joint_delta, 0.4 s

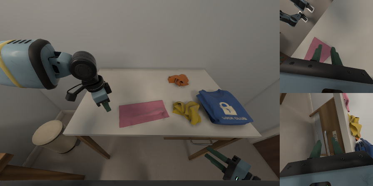R joints 80 94 -124 127 -98 -37 -108, 307 -337 762, 77 49 -40, 46 1 89, 34. L joints 139 40 -111 113 104 -73 9, 460 153 938, -1 -9 -100, 86 50 -5, 30. Torso joints 388. Base. Head 0 46. Camera 202 0 1293, 70 0 -72, 0 -100 0

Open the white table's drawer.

R503485507487512503501500 B500500500 E500500
